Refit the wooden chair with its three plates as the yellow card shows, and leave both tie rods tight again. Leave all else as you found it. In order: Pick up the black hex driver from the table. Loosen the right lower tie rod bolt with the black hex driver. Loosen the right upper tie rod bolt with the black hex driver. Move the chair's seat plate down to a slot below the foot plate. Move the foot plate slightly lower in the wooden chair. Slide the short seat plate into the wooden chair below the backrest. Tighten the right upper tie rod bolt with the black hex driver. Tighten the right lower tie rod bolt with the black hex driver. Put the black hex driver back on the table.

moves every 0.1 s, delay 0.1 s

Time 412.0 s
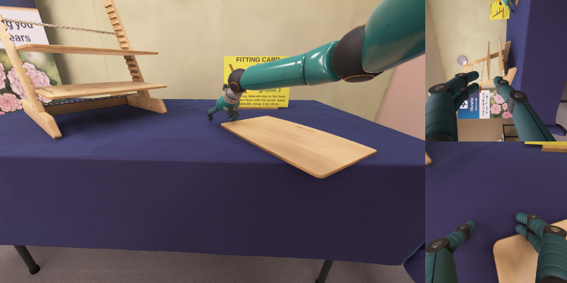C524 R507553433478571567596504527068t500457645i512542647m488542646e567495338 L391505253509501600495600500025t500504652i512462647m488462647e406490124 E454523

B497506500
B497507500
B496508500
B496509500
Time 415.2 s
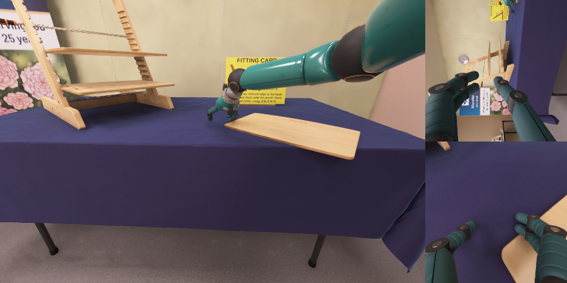C524 R507553433478571567596504527067t500457645i512542647m488541647e567495339 L391505253509501600495600500025t500504652i512462647m488462647e407490125 E454523

hold
B499501500
hold
Rm500503501 B498502500
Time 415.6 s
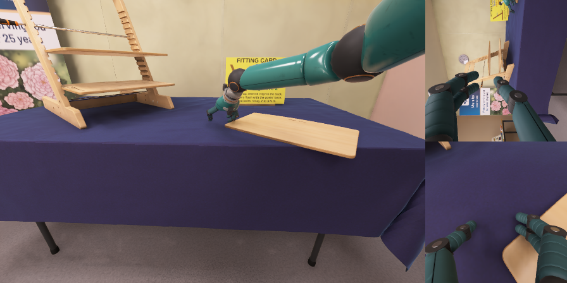C524 R506553433478571567596504527068t500457645i512542647m488542646e567495338 L391505253509501600495600500025t500504652i512462647m488462647e407490124 E454523

B497503500
Rm500503501 B496504500
B495505500
B495506500
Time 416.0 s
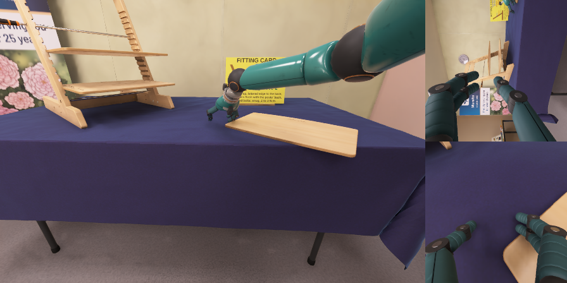C524 R506553433478571567596504527068t500457645i512542647m488542647e567495339 L391505253509501600495600500025t500504652i512462647m488462647e407490125 E454523

B494507500
B493507500
B493507500
B493507500
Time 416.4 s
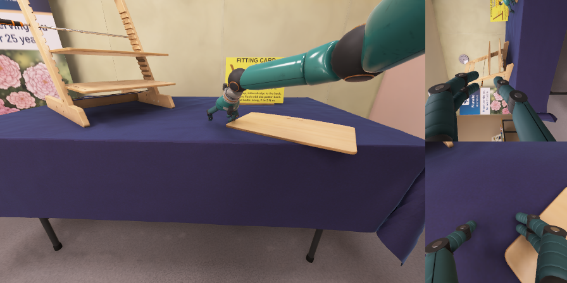C524 R507553433478571567596504527068t500457645i512542647m488543647e567495338 L391505253509501600495600500025t500504652i512462647m488462647e407490124 E454523

B494507500
Rm500501500 B494507500
B495506500
B495505500
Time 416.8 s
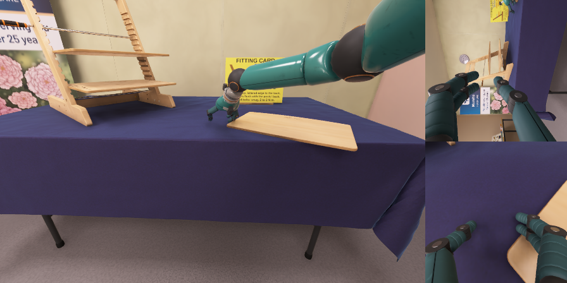C524 R507553433478571567596504527069t500457645i512542647m488543647e567495338 L391505253509501600495600500025t500504652i512462647m488462647e407490124 E454523

B496504500
Rm500501500 B497503500
Rm500500499
Rm500499500
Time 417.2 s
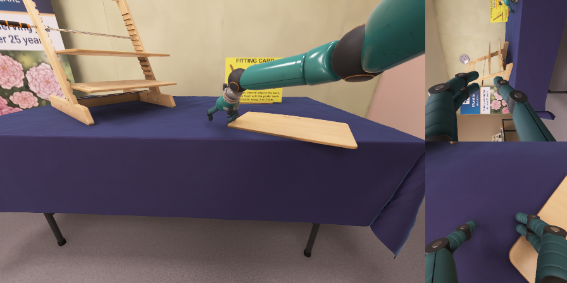C524 R507553433478571567596504527068t500457645i512542647m488543647e567495339 L391505253509501600495600500025t500504652i512462647m488462647e407490125 E454523

hold
hold
hold
R500500500500500500500m500501500 E500496
E500485
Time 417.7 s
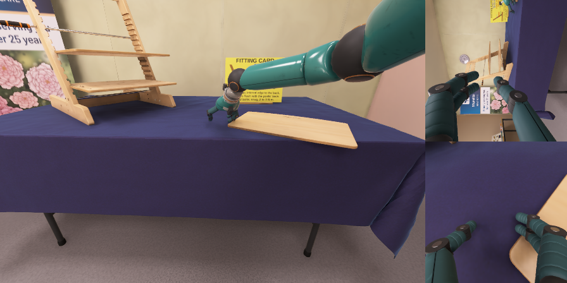C524 R507553433479571567596504527068t500457645i512542647m488541646e567495339 L391505253509501600495600500025t500504652i512462647m488462647e407490125 E454523

E500474
E500475
hold
Rm500501500
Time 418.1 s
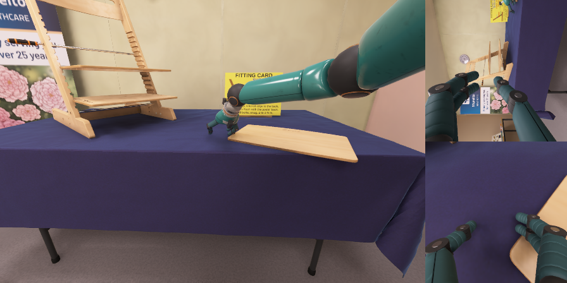C519 R507555433479571567596503527068t500457645i512542647m488542646e567497338 L391507253509501600495600500025t500504652i512462647m488462647e406492124 E454519

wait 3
Rm500502501
hold
R500498500
R499494500
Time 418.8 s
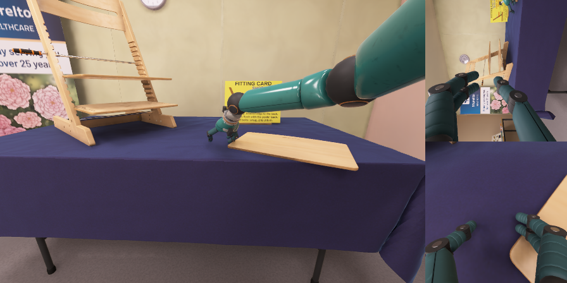C517 R507555433479571567596504527068t500457645i512542647m488542647e567497338 L391508253509501600495600500025t500504652i512462647m488462647e407493124 E454517

R498487500
R497480500m500499499
R497481500
R498486500
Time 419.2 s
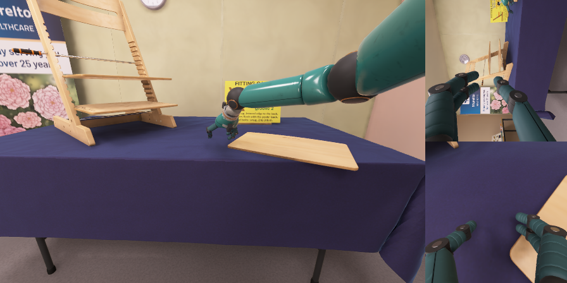C517 R506550433479571567596504527068t500457645i512542647m488543647e568495339 L391508253509501600495600500025t500504652i512462647m488462647e406493124 E454517

R499492500
hold
hold
hold
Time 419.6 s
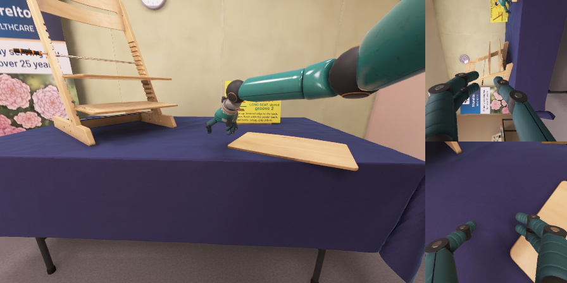C517 R505546433479571567596504527068t500457645i512542647m488542646e568493339 L391508253509501600495600500025t500504652i512462647m488462647e406493124 E454517

B503500497
R500500500 B511501490
B522501479
B534501469
B544501460
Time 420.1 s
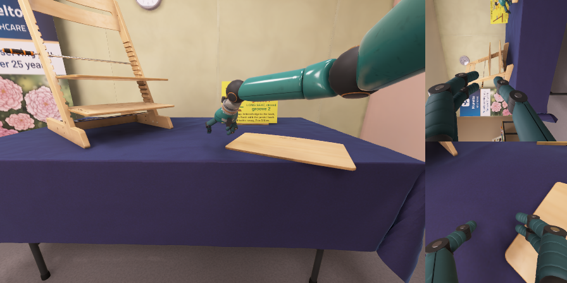C517 R505545433478571567596504527068t500457645i512542647m488542646e568493340 L391507253509501600495600500025t500504652i512462647m488462647e406493125 E454517

B552501452
B557501446
R499501501 B562500442
B565500440
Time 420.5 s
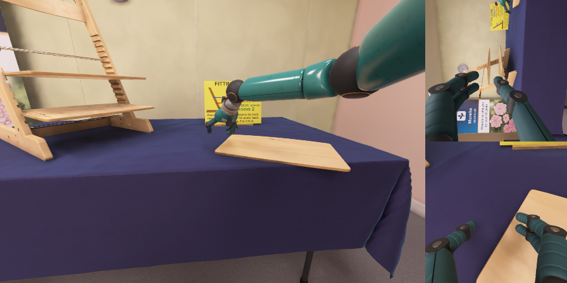C517 R505546433479571567596504527068t500457645i512542647m488542646e568493339 L391508253509501600495600500025t500504652i512462647m488462647e406493124 E454517

B566500439
B564500440
B561500443
B555500447
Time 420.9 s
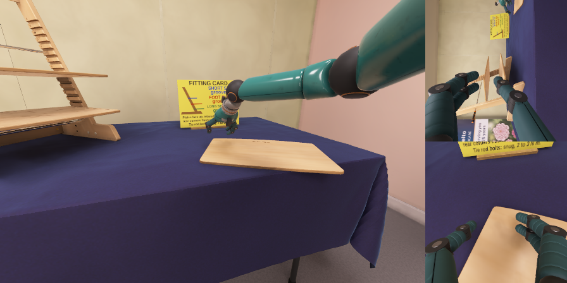C517 R505546433479571567596504527068t500457645i512542647m488542646e569493339 L391508253509501600495600500025t500504652i512462647m488462647e407493124 E454517

B548501454
B540501462
B531501471
B520501481
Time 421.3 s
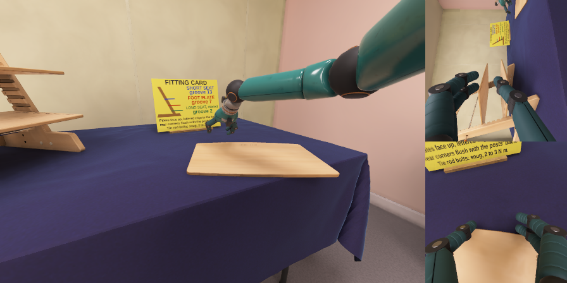C518 R505546433479571567596504527068t500457645i512542647m488542646e569493339 L391508253509501600495600500025t500504652i512462647m488462647e407493124 E454517

B509500492
hold
hold
hold
